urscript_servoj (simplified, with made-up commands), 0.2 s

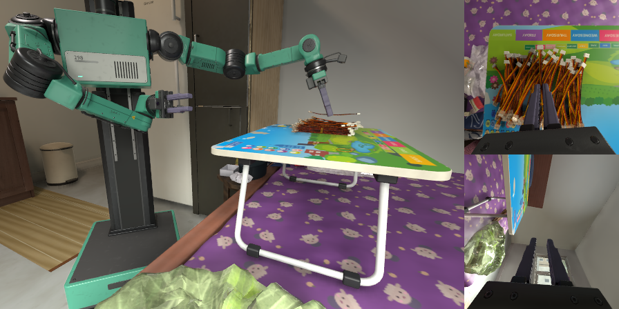R joints 61 -8 -126 96 -36 -96 -160, 351 213 835, 89 46 6, -9 4 100, 22. L joints -5 76 30 50 -119 79 5, 361 695 803, 22 28 -93, 79 -62 0, 4. Torso joints 610. Camera 962 119 835, -91 33 -23, 34 94 0
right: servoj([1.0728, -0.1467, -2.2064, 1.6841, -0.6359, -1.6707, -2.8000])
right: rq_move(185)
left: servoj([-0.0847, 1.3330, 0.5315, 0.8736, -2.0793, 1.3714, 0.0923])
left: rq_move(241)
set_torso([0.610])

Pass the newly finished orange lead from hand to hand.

left: servoj([0.2150, 1.3704, 0.2036, 0.7338, -2.0358, 1.3801, 0.0449])
left: rq_move(255)
